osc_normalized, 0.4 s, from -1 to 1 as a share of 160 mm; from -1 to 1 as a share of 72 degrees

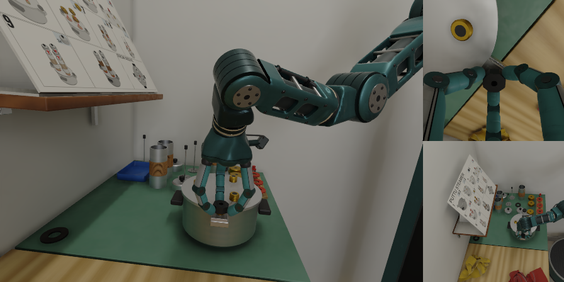R 557 184 127, 0 0 -100, -9 100 0, 27, tips 0 -22 151, 19 11 152, -19 11 152. Base. Camera 576 568 341, 2 -97 -22, -100 -4 7

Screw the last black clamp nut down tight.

[0.002, 0.004, 0.001, 0.001, -0.002, 0.313, 0.53, 0.000, -0.028, 0.003, 0.019, 0.013, 0.004, -0.023, 0.019, 0.003, 0.000, 0.000, 0.000]
